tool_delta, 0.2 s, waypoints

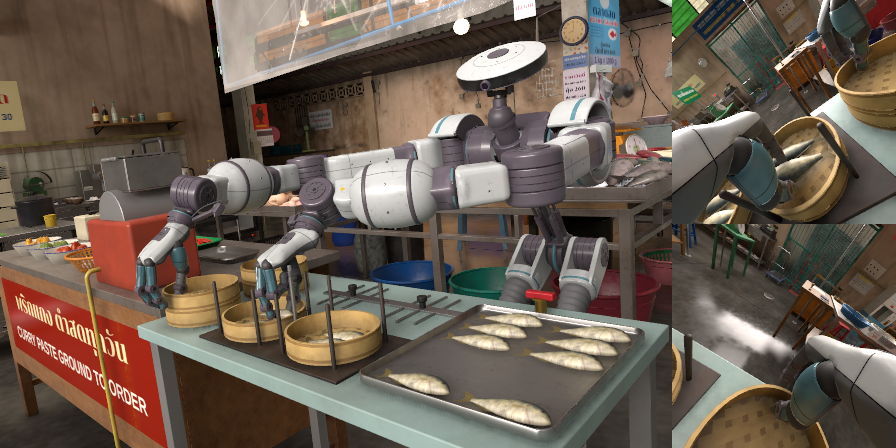R -410 310 1168, 1 100 0, -71 1 -71, 19, tips 21 38 153, 29 77 154, 6 77 155. L -152 333 1081, -5 98 -17, 69 16 71, 16, tips 21 -33 153, 23 -83 155, 9 -55 79. Base. Camera 379, -2 15 99, 99 11 0

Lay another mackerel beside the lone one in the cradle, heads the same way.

R500500500500500500498t500502500i500499500m500498500 L500500500500500500484t501492498i501508498m500500500 B500500500
